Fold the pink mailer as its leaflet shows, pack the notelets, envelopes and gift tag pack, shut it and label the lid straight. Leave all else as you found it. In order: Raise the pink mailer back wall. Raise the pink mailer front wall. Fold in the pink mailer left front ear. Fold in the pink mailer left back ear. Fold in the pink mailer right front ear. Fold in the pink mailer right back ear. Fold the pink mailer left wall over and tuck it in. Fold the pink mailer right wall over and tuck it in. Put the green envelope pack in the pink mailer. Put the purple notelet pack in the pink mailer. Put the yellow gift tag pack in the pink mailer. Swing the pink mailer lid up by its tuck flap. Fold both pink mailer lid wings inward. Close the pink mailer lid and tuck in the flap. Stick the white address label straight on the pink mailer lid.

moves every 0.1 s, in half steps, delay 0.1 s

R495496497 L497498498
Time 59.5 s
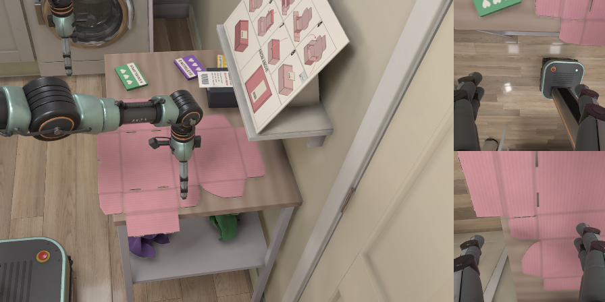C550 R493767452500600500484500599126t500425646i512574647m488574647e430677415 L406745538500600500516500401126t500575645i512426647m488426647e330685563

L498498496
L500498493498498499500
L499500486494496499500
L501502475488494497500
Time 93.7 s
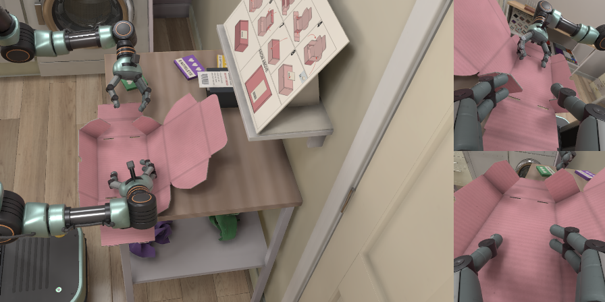C550 R458783461476545586594487533070t500451647i512537646m488537647e393750396 L450765510516540410409471471060t500540645i512462646m488462647e363747548

R500498389509516513500t500510499 L500488452540518479500
R496502394508510509500 L512500460535524473500
R489500397508504502500 L511504464533528472500
R477502395509500497500 L510514453529528473500
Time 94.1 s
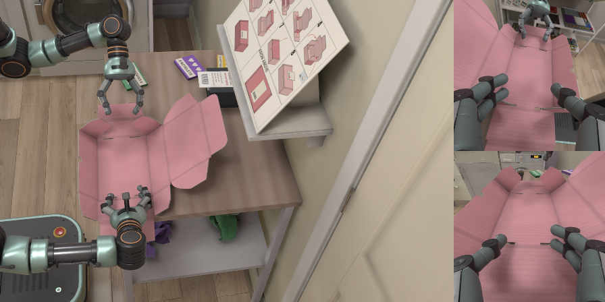C550 R457782438482538591597494522061t500460645i512538646m488538647e390746375 L448761500514563424403493477060t500540645i512462646m488462647e366750533

R469502403508500494500 L509530442521522477500
R477502439504500495500 L507560443510514486500
R490500478 L505586456
L503598476
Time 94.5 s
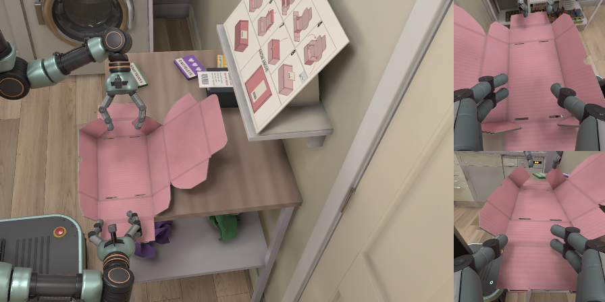C550 R453782419484534592597491521060t500460645i512538646m488538647e386739360 L451768489513572432401511493060t500540645i512462646m488462647e369750512

L503594490
L499578498
L496558499502498499500
L498536501504498499500
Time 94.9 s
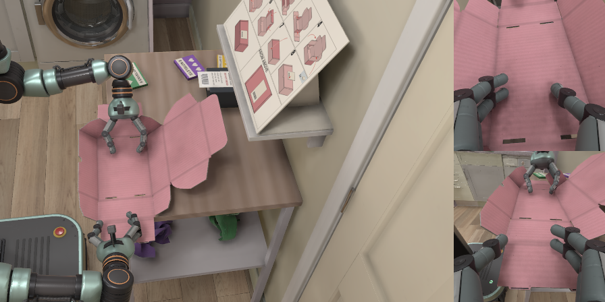C550 R453782419483535592597491521060t500460645i512538646m488538647e386739360 L452787485512572431401511494060t500539645i512462646m488462647e366750509

Lt500500501
Lt500500502
hold
Lt500500502m500501500
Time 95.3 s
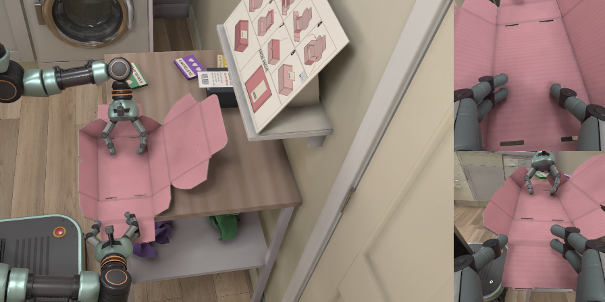C550 R452782419484535592597490521060t500460645i512538646m488538647e387739361 L451787485512572431401511494060t500539644i512462646m488461646e367750510

Lt500500502
R505500504
R509502505 Lt500500503m500501501
R509502505
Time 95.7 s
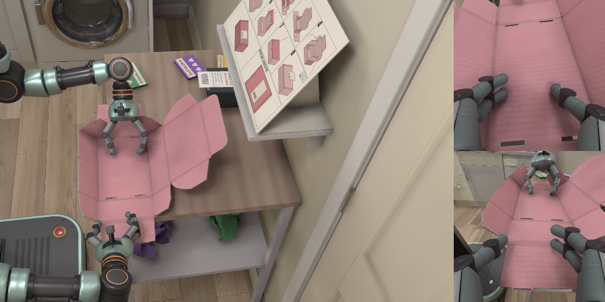C550 R452782419484535592597490521060t500460645i512538646m488538647e387739361 L451787485511572431401510494060t500539645i512462646m488461646e368750510

hold
hold
R466514496 Lm500502500
R431526494500498500500
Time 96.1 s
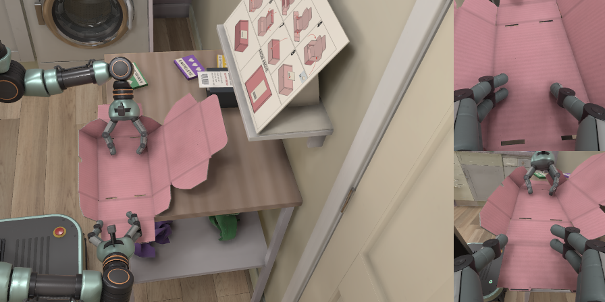C550 R453782419484535592597490521060t500460645i512538646m488538647e387739361 L452787485511572431401510494060t500539646i512462646m488462647e368750510

R425524515 L496536501
R452510542
R491492556501500502500
R527474556501500504500 Lt500501501
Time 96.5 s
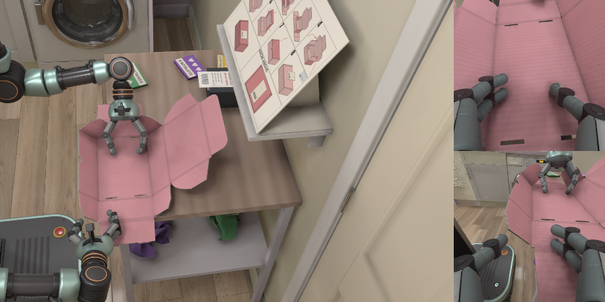C550 R439786424483535592597490522060t500460645i512538646m488538647e376739359 L451787485511572431401509494060t500538646i512462646m488461647e368750510

R556462550498502508500
R566460551497504510500
R548476569498500508500 Lt500501501
R525492589498496508500
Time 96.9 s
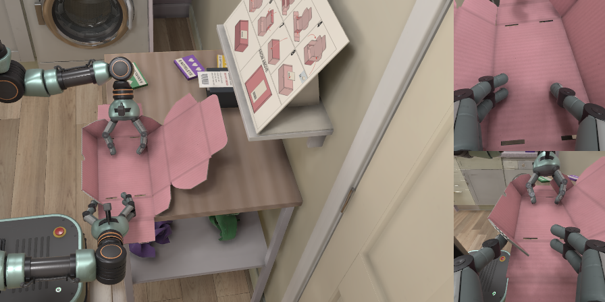C550 R449779434482534592598495520061t500460645i512538646m488538647e382743367 L452787485511572431401510494060t500539646i512462646m488462646e368750510

R506510590498490508500
R498520575498486506500t500502500
R495522553499486504500 Lt500501501
R494520534499490502500
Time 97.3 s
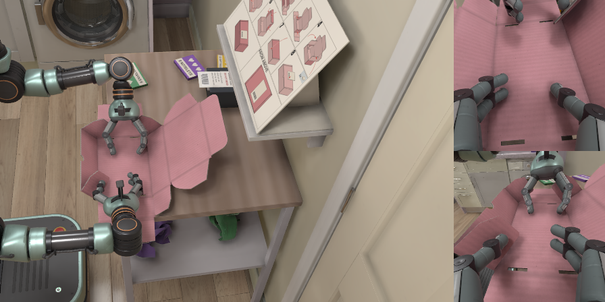C550 R450781451473534590596500528060t500461645i512538646m488538647e388749385 L452787485511572431401510494060t500539646i512462646m488462646e368750510

R491518524500492500500t500500501 Lm500502501
R488518519500492500500 L496536501
R484516512500494500500
R485512502 Lm500502501
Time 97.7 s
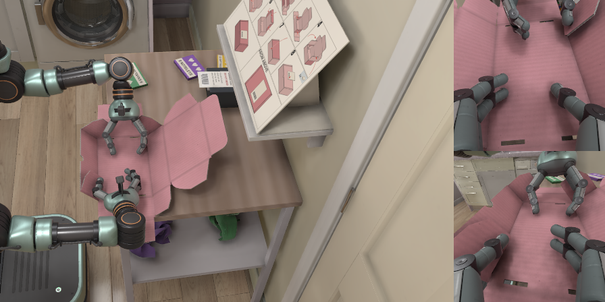C550 R447784456468534588594500534059t500462646i512538646m488538647e389750392 L452787485512572431401510494060t500539645i512462646m488462647e368750510

R503488468499510504500t500499500
R528466433498524508500 Lt500500501
R544464411495530517500
R547478406493530529500t500498500
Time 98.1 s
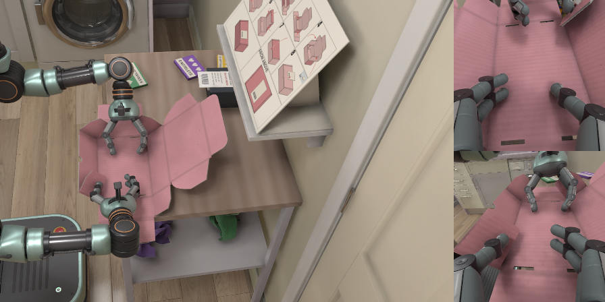C550 R449781447476534591597503525059t500462646i512538646m488538647e386749384 L452787485512572431401510494060t500539645i512462646m488462647e368750510

R552490411493532538500t500499500 Lm500502500
R553496422494532540500
R552498432494534542500
R552500445496534541500
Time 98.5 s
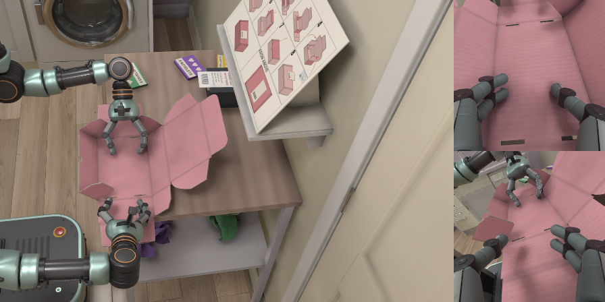C550 R459778429487534593595530502060t500461646i512538646m488538647e389743368 L452787485512572431401510494060t500539645i512462646m488462647e368750510

R566504461498530535500
R581506481498524527500
R597512504497514516500
R598520528498504506500 Lt500500502
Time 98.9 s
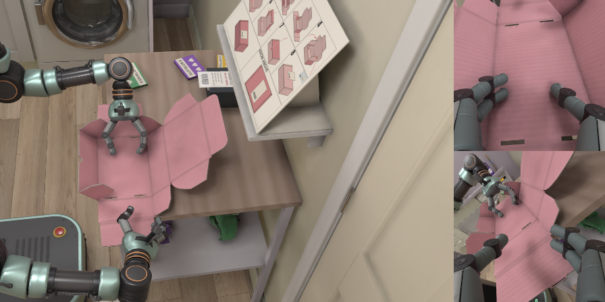C550 R473779421498534594584551483060t500461646i512538646m488538647e396740366 L452787485512572431401510494060t500539645i512462646m488462647e368750510

R574518558499492502500
R542514575498482499500
R517508555498486499500
R506502521
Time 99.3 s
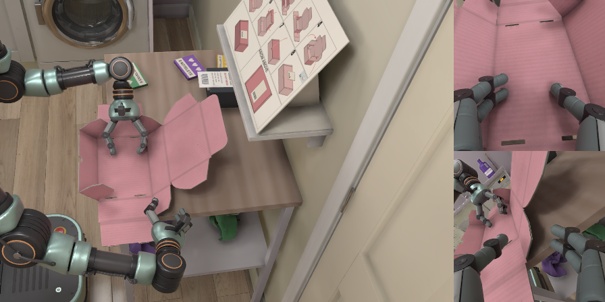C550 R486782433491534594585552490060t500461646i512538646m488538647e415739381 L452787485511572431401510494060t500540646i512462646m488462647e368750510

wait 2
Lt500499501
hold
R504502501
R504504501
